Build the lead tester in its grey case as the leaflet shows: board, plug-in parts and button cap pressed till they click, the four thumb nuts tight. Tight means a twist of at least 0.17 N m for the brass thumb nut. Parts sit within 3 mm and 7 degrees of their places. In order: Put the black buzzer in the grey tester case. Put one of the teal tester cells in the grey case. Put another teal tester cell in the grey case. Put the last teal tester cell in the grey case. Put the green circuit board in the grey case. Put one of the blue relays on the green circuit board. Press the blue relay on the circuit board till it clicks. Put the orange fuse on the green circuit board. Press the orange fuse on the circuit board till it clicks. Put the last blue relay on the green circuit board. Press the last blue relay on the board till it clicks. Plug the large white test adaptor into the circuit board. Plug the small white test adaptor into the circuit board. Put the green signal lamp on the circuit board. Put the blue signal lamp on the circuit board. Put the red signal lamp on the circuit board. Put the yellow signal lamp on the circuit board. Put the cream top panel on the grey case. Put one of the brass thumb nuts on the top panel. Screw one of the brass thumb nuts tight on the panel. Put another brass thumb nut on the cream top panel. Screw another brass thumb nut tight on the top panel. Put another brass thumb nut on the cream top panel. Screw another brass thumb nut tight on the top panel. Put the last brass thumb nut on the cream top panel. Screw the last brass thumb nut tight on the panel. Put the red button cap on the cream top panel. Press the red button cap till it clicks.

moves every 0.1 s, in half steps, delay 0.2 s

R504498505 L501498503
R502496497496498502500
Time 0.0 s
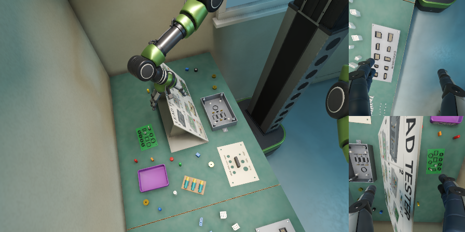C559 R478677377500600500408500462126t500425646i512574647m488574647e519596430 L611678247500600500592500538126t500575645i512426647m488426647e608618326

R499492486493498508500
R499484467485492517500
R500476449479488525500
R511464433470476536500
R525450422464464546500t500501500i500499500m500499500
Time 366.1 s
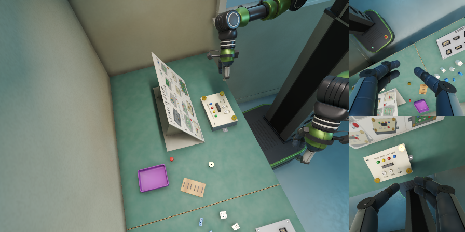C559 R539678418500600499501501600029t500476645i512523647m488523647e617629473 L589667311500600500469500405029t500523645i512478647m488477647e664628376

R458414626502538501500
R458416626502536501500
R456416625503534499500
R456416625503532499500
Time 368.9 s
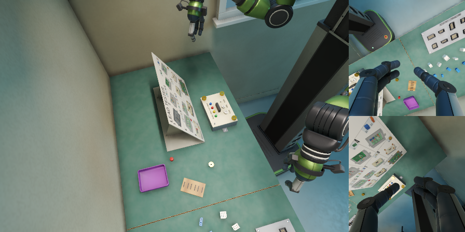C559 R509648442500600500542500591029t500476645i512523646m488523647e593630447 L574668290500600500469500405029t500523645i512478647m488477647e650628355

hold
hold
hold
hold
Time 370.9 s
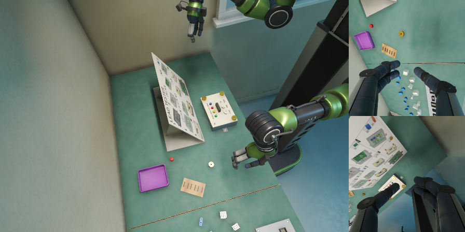C559 R510648442500600500542500591029t500476645i512523646m488523647e593630446 L544690308462591485591540511029t500523645i512478647m488477647e631630343

L459528522545388491500
L456530523545392478500
L451532524546398462500
L446536524542402453500
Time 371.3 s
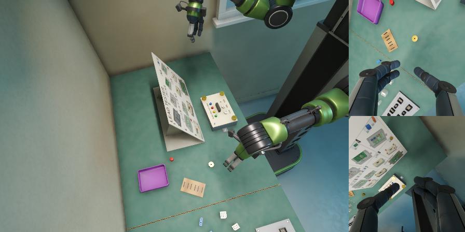C559 R510648442500600500542500591029t500476645i512523646m488523647e593630446 L537695312474596486562527573029t500523645i512478647m488477647e621629339

L447542527532398465500
L449548528519390483500
L455560529506382497500
L459566529502380501500
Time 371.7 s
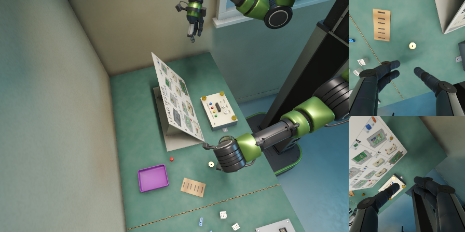C559 R509648442500600500542500591029t500476645i512523646m488523647e593630446 L528703317500600499510501599029t500523645i512478647m488477647e604624332

L470572524499390502500
L477574515499408502500
L489566507498440503500
L495550501498468503500
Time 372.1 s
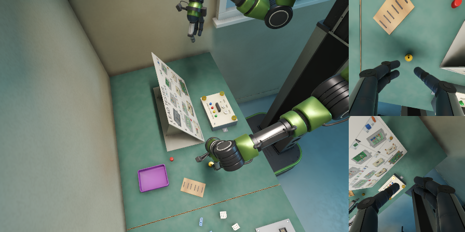C559 R510647442500600500542500591029t500476645i512523646m488523647e593630446 L522715321502600500447501585029t500523645i512478647m488477647e604624333

L501528498
L503512499
hold
hold
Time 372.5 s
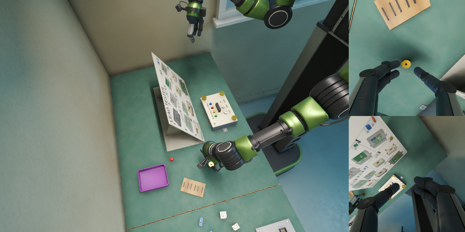C559 R509648442500600500542500591029t500476645i512523646m488523647e593630446 L521722321501600500436501576029t500523645i512478647m488477647e603624333

hold
hold
hold
L502506501
L503516502
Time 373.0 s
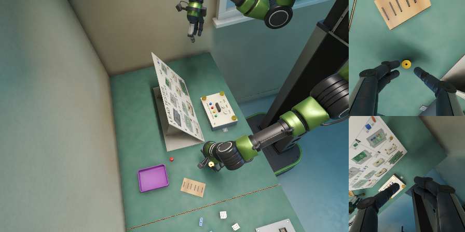C559 R510648442500600500542500591029t500476645i512523646m488523647e593630446 L521722321500600500436501577029t500523645i512478647m488477647e603624333

L505530503
L503540502
L502538501
L502528501
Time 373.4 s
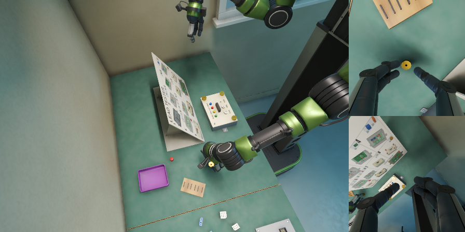C559 R510648442500600500542500591029t500476645i512523646m488523647e593630446 L521725322501600500436501577029t500523645i512478647m488477647e600622332

L502514501
hold
hold
Lt500496500i500505500m500505500
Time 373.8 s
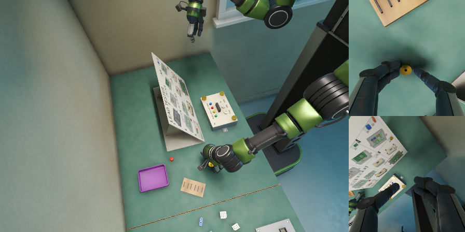C559 R509648442500600500542500591029t500476645i512523646m488523647e593630446 L521730322501600500436501577029t500523645i512478647m488477647e597621331

Li500506500
Lt500495500i500506500m500505500
Lt500495500i500506500m500506500
Lt500495500i500506500m500506500
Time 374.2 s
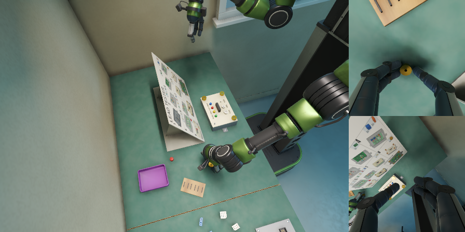C559 R510648442500600500542500591029t500476645i512523646m488523647e593630446 L521730322500600500436501577021t500520645i512482647m488481647e597621331

Lt500499499i500502499m500501499
Lt500496498i500504498m500503498
hold
Lt500495499
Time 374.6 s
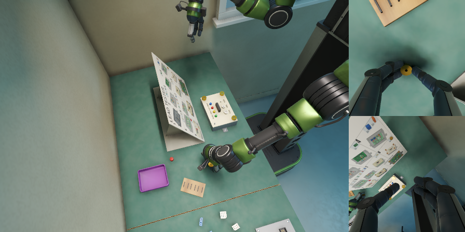C559 R509648442500600500542500591029t500476645i512523646m488523647e593630446 L521730322500600500436501577018t500519646i512484647m488483647e597621331

Lm500503499
hold
hold
L502478501
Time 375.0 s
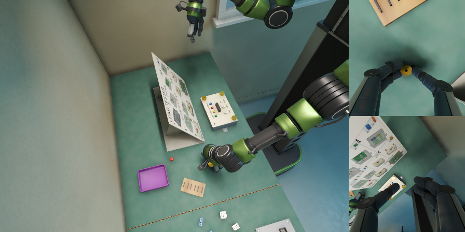C559 R509648442500600500542500591029t500476645i512523646m488523647e593630446 L521730322500600500436501577017t500518645i512484647m488484646e597621331

L501454503
L504418514500496500500
L509394528500492500500
L515394565499486502500
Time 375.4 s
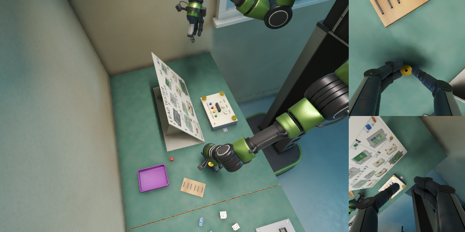C559 R509648442500600500542500591029t500476645i512523646m488523647e593630446 L521726322500600500436501577017t500518646i512484647m488484646e603624333

L520414600499482502500
L524446633498478499500
L523472646498476499500
L524492651500478500500
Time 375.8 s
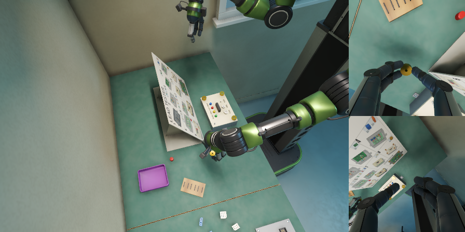C559 R510648442500600500542500591029t500476645i512523646m488523647e593630446 L523709334500600499430501571017t500518646i512484647m488484646e618628341

L525504647500480500500
L521520626502484501500
L518532599502486501500
L513538561
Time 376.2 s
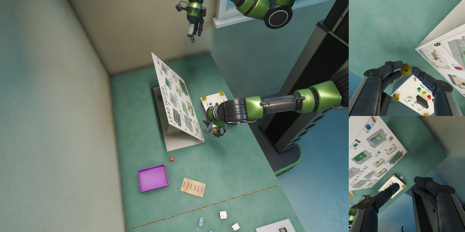C559 R509648442500600500542500591029t500476645i512523646m488523647e593630446 L527708359501600497421502561017t500518646i512484647m488484646e624629346

L507534527
L503522506
hold
L503502499
